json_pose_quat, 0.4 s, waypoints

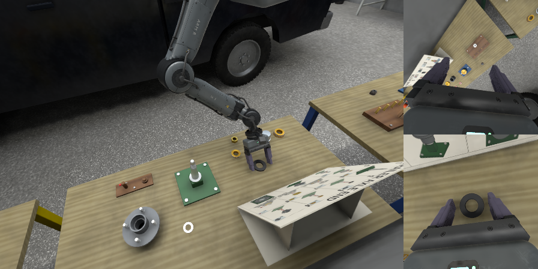R 312 -261 20, 57 -15 -81, -26 -97 0, 76. L 518 386 634, 18 -10 -98, -94 -31 -14, 94. Base. Camera 545 -673 696, -58 34 -74, 58 81 -8
{"right": {"position": [0.312, -0.261, 0.020], "rotation": [0.039, 0.943, -0.126, 0.306], "gripper": 0.076}, "left": {"position": [0.518, 0.386, 0.634], "rotation": [0.015, -0.803, 0.588, -0.102], "gripper": 0.094}, "base": [0.000, 0.000, 0.000]}

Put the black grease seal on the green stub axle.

{"right": {"position": [0.312, -0.260, 0.020], "rotation": [0.038, 0.943, -0.126, 0.306], "gripper": 0.042}}
